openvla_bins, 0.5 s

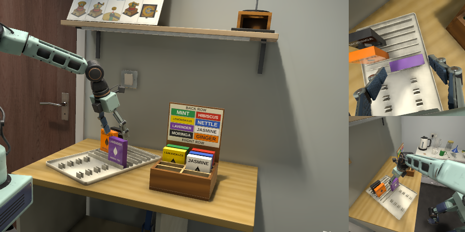R -239 69 1278, 19 83 52, 78 19 -59, 102. Base. Camera 503, 8 -98 -21

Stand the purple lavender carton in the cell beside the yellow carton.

128 146 134 128 129 128 188 128 128 128
